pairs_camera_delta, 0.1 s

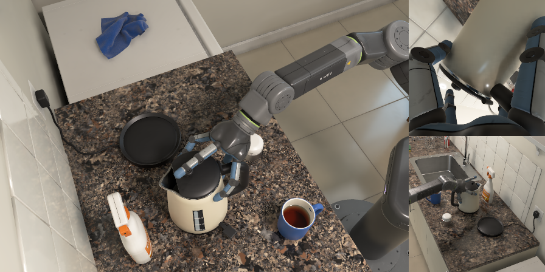R -11 93 890, -63 75 20, 64 65 -42, 113, tips 0 -66 147, 108 1 135, 0 63 147, -97 0 142. Camera 976, -3 -52 -85

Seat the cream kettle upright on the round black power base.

position x=-1 y=-10 z=-15 rotation rx=-0.2 ry=-0.1 rz=+0.1 grip=-15 thumb thumb_x=+0 thumb_y=+40 thumb_z=-7 index index_x=+0 index_y=+0 index_z=+0 middle middle_x=+0 middle_y=-58 middle_z=-18 ring ring_x=-1 ring_y=+0 ring_z=+0
